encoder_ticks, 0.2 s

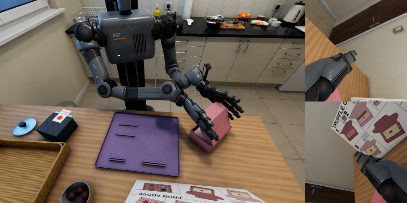R joints 39 -1 -52 79 -21 -34 165, 618 254 1048, 32 94 6, 87 -27 -41, 27, tips 58 103 74, 33 143 96, 6 150 106, -22 145 96. L joints -4 13 -8 121 -23 -44 145, 606 287 1046, 92 -38 6, -37 -83 42, 28, tips 58 -103 74, 33 -143 96, 6 -153 101, -22 -146 96. Torso joints 656. Camera 884 -88 1481, -66 18 -73, 27 96 -1
2496,2041,1452,2948,1808,1657,3922,27,58,103,74,33,143,96,6,150,106,-22,145,96,1999,2191,1959,3429,1791,1549,3702,28,58,-103,74,33,-143,96,6,-153,101,-22,-146,96,656

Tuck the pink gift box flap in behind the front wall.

2454,2039,1457,2959,1762,1695,3931,27,58,103,74,33,142,97,6,153,102,-21,140,101,1966,2184,1951,3435,1769,1594,3717,28,58,-103,74,33,-143,96,6,-153,101,-22,-143,99,656
